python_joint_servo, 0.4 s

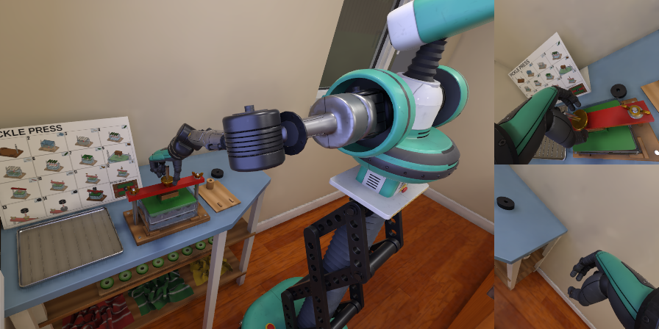R joints 81 65 -112 115 -145 43 -113, 446 -217 154, -1 0 -100, 98 18 0, 18, tips 15 30 125, 24 63 125, 6 63 126, -10 40 66, -21 39 60. L joints 61 91 -87 106 49 -36 54, 431 469 180, 1 1 -100, -97 -25 -1, 47, tips 15 -15 124, 24 -78 126, 6 -78 125, -10 -40 63, -21 -40 57. Torso joints 424. Base. Camera -253 808 718, 60 -61 -52, -63 -76 15
right.servo_j([1.421, 1.141, -1.954, 2.015, -2.527, 0.752, -1.971])
right.gripper.move(0.018)
right.move_thumb(0.015, 0.030, 0.125)
right.move_index(0.024, 0.063, 0.125)
right.move_middle(0.006, 0.063, 0.126)
right.move_ring(-0.010, 0.040, 0.066)
right.move_little(-0.021, 0.039, 0.060)
left.servo_j([1.064, 1.586, -1.523, 1.853, 0.854, -0.627, 0.943])
left.gripper.move(0.047)
left.move_thumb(0.015, -0.015, 0.124)
left.move_index(0.024, -0.078, 0.126)
left.move_middle(0.006, -0.078, 0.125)
left.move_ring(-0.010, -0.040, 0.063)
left.move_little(-0.021, -0.040, 0.057)
torso.move(0.424)
base.move(0.000, 0.000, 0.000)

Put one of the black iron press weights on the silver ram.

right.servo_j([1.421, 1.139, -1.954, 2.012, -2.525, 0.751, -1.973])
right.move_middle(0.006, 0.064, 0.125)
left.servo_j([1.128, 1.625, -1.413, 1.929, 0.976, -0.808, 0.860])
left.gripper.move(0.054)
left.move_thumb(0.015, -0.010, 0.124)
left.move_index(0.024, -0.083, 0.126)
left.move_middle(0.006, -0.084, 0.125)
left.move_ring(-0.010, -0.040, 0.066)
left.move_little(-0.021, -0.039, 0.058)
